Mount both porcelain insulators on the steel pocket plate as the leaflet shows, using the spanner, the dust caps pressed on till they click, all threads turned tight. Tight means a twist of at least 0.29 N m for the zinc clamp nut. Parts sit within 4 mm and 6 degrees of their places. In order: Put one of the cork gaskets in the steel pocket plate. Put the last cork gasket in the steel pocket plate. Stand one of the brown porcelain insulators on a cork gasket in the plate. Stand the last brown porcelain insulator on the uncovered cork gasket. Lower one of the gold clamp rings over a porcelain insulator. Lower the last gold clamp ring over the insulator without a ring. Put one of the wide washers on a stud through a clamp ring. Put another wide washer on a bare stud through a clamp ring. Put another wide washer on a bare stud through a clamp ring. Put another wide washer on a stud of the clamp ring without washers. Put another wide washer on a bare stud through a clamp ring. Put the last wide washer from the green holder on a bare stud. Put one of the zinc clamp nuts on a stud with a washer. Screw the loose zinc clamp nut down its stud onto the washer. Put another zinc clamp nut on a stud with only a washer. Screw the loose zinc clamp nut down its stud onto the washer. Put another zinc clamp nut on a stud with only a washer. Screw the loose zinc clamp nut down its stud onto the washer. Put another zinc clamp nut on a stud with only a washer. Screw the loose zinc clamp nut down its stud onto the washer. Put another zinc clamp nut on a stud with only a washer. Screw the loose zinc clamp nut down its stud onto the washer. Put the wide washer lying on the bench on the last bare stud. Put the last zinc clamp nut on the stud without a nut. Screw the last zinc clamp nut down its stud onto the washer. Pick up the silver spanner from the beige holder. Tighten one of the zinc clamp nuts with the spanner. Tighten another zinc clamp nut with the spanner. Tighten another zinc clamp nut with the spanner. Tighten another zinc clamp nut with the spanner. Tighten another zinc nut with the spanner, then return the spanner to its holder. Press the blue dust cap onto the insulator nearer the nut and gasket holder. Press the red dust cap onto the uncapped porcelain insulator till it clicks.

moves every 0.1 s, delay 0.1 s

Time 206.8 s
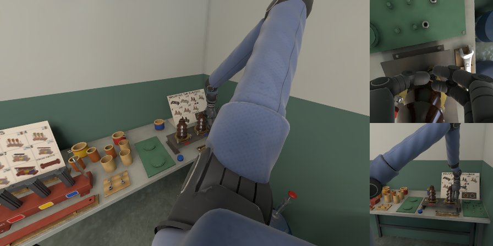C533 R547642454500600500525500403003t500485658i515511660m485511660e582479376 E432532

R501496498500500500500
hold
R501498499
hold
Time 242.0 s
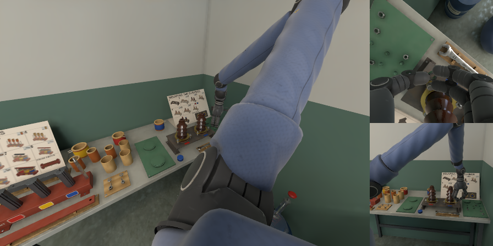C533 R555634445501600501445501416003t500485658i515511660m485510660e597479364 E432532

R460499478499537501500
R458500484499538500500
R455501494499539500500
R456500503499538501500
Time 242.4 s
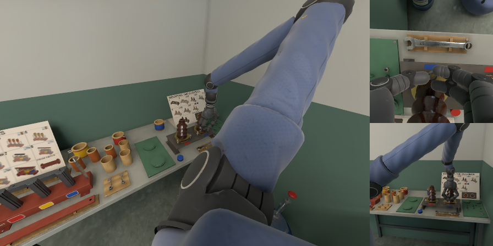C533 R537634436501600501408501461003t500485658i515511660m485510660e599486369 E432532

R464500507499530501500
R476499506499519500500
R488498502500509500500
hold
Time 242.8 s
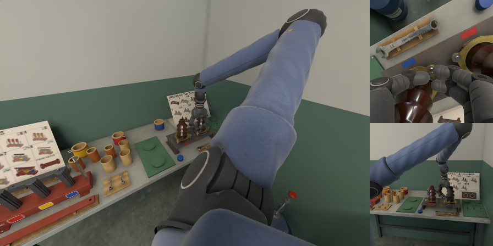C533 R523634439501600500400501500003t500485658i515511660m485510660e596492376 E432532

R500498498500500501500
hold
R501500500
R501501500
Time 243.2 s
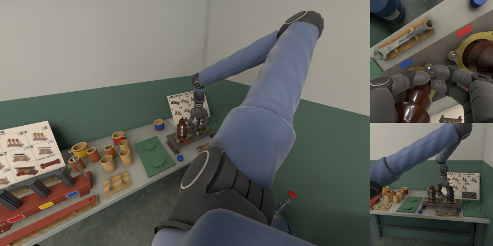C533 R523634439500600500400500500003t500485658i515511660m485510660e596493376 E432532

R502503499
R502504499
R502504499
R502504499
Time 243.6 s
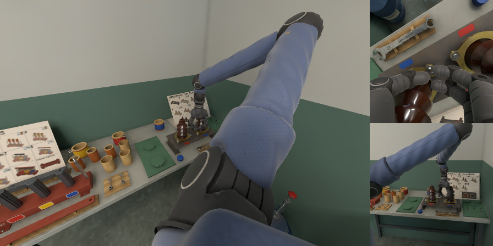C533 R524636439500600500400500500003t500485658i515511660m485510660e596494377 E432532

R502503499
R502503499i500497498m500497498
R502504499
R501504499
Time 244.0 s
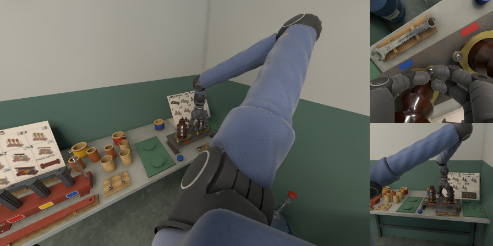C533 R525639439500600500400500500003t500485658i515511660m485510660e596495377 E432532

R500504500
R501504499
R501504499
R501504499
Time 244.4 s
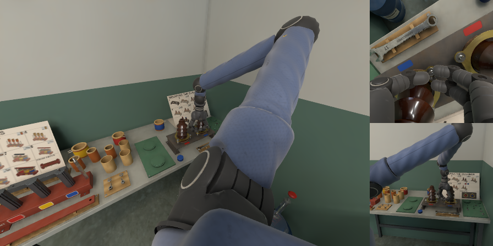C533 R525641439500600500400500500003t500485658i515511660m485510660e596496378 E432532

R500504498t500504498i500498499m500498499
R500498499
hold
hold
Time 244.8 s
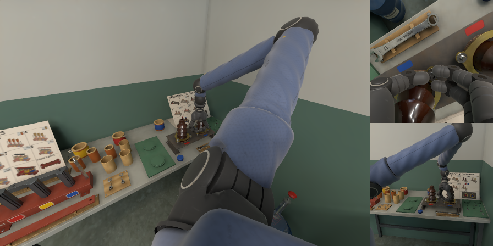C533 R525641440500600500400500500003t500485658i515511660m485510660e596496378 E432532

hold
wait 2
R499499498500508500500
R499499498500515500500
R499499498500517500500
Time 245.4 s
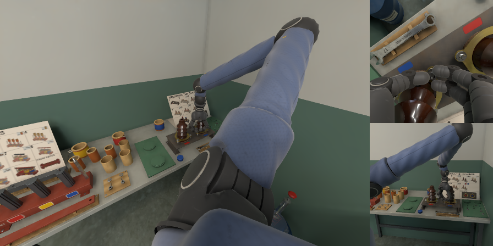C533 R525641439500600500401500515003t500485658i515511660m485510660e597497378 E432532

R499499498500518500500
R499499498500518500500
R499499498500516500500
R499497498500510500500
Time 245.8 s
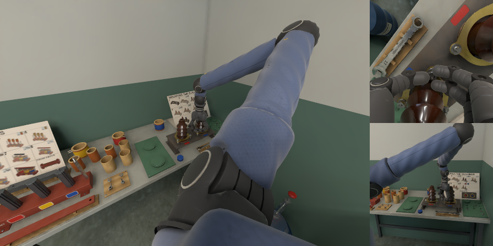C533 R525641439500600500407500537003t500485658i515511660m485510660e598498378 E432532

R499496498
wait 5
R500498499
hold
hold
hold
Rt500502499i500499500m500498499
Rt500501500i500499500m500499500
Rt500499500i500501500m500501500
Rt500497500i500503500m500503500
Rt500495500i500505500m500505500
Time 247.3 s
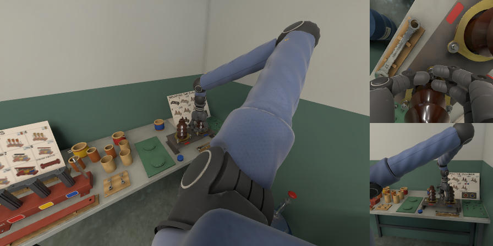C533 R525641439500600500408500540005t500484658i515512660m485512661e598498378 E432532

Rt500493500i500508500m500509500
Rt500495500i500507500
hold
hold
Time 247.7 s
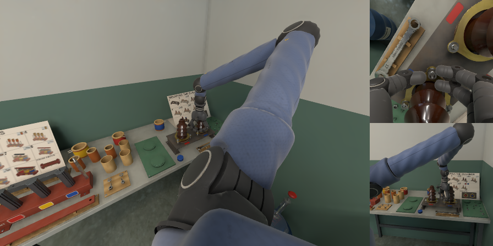C533 R525641439500600500408500540020t500478658i515520660m485520661e598498378 E432532

hold
R500499499500502500500
R499501499500506500500
R498501499500507500500
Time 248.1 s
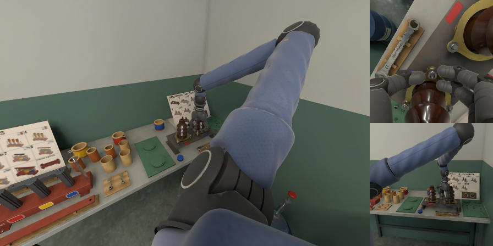C533 R525642439500600500411500545020t500477658i515520660m485521661e598499378 E432532

R498500499500505500500
hold
hold
R500498505503500499500
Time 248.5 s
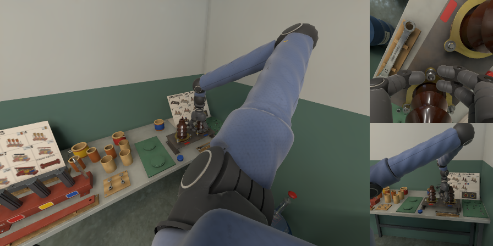C533 R524642440500600501412500548020t500477658i515520660m485521661e598500379 E432532

R499498510504500498500
R496499503501500500500
R493500494497500502500t500501500
R489500491497504501500
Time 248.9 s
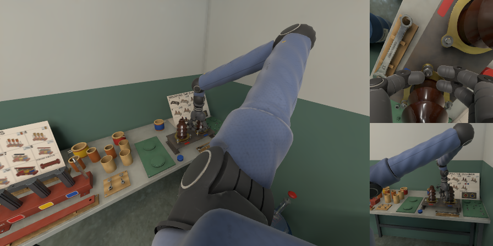C533 R523642441500600501412500548022t500475659i515520660m485521661e597500380 E432532

R485500492499508500500t500503499
R483500499t500505499
R483500504t500508498
R487500499500501500500t500509497
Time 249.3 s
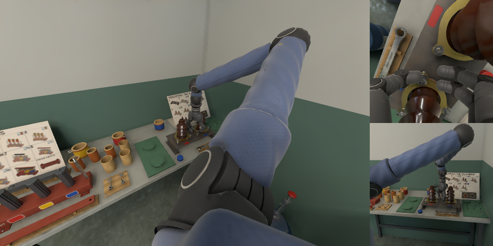C532 R516642440500600500416500554022t500476659i515520660m485521661e596503383 E432532

R493500491500502500500t500510497
R506500478t500503499
R518498472t500498500
R520497478t500497501
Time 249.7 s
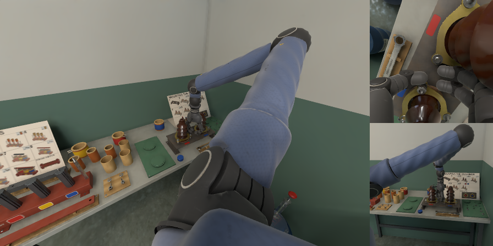C533 R519642432501600500417501556017t500481658i515521660m485521661e599501379 E432532

R515498490t500497501
R508499505
R503499515500499500500
R505499516500497500500
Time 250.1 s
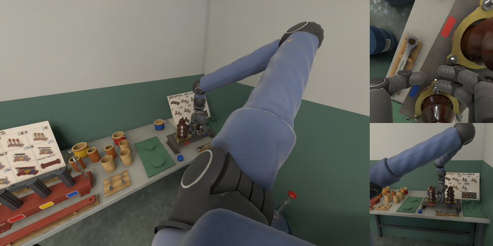C532 R523642433500600500416500555020t500478659i515521660m485522661e600499377 E432532

R510499516501495500500m500499499
R505499518502494499500
R498498519503495498500m500496498
R493498508501497499500m500498499
